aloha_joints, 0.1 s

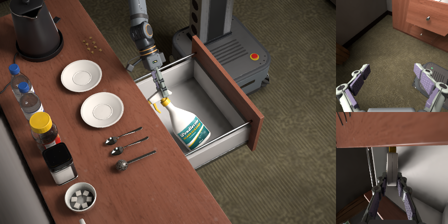R joints -19 58 68 102 -23 43, 450 -599 199, 68 -2 -73, -73 4 -68, 24. L joints -14 51 101 89 -53 118, 475 290 291, 45 -58 -68, -81 -59 -2, 106. Torso joints 747. Camera 1393 -1098 1615, -50 27 -82, 50 87 -1
[-0.239, 0.886, 1.757, 1.557, -0.923, 2.057, 1.00, -0.333, 1.013, 1.189, 1.784, -0.407, 0.756, 0.22, 0.747]

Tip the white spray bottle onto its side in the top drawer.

[-0.238, 0.884, 1.756, 1.556, -0.924, 2.057, 1.00, -0.353, 1.005, 1.273, 1.244, -0.363, 1.433, 0.00, 0.747]
